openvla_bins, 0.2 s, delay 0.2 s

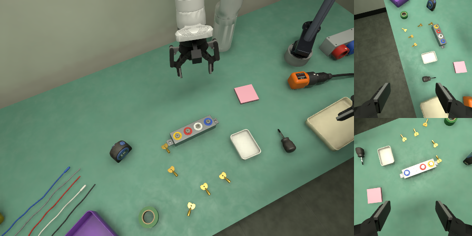R 57 -146 651, 13 68 72, -99 13 5, 85. L 368 38 429, -34 48 81, -13 -88 46, 85. Camera 728, -6 -46 -89

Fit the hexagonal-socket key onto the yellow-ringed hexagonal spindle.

139 149 130 138 126 126 255 128 128 128 128 128 128 255
